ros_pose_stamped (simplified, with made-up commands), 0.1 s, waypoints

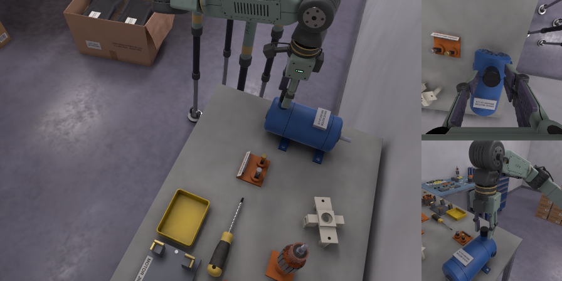R 440 488 157, 0 0 -100, -87 -49 0, 47. Camera 985 681 768, -42 -33 -84, -66 75 4
pose: {position: {x: 0.4400, y: 0.4879, z: 0.1573}, orientation: {x: -0.863, y: 0.506, z: -0.001, w: 0.000}}
gripper: {position: 0.0470}

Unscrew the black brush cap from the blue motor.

pose: {position: {x: 0.4404, y: 0.4872, z: 0.1543}, orientation: {x: -0.864, y: 0.503, z: 0.001, w: 0.001}}
